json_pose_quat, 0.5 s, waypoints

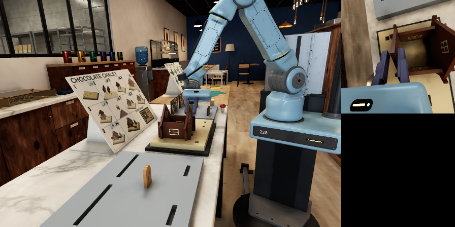R 466 -248 942, 69 27 -67, 36 -93 0, 17. Base. Camera 1069 142 1132, -76 -59 -27, -61 79 -5
{"arm": {"position": [0.466, -0.248, 0.942], "rotation": [0.075, -0.898, -0.165, -0.400], "gripper": 0.017}, "base": [0.000, 0.000, 0.000]}

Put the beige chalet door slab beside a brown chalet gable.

{"arm": {"position": [0.452, -0.257, 0.975], "rotation": [0.074, -0.897, -0.165, -0.403], "gripper": 0.052}}
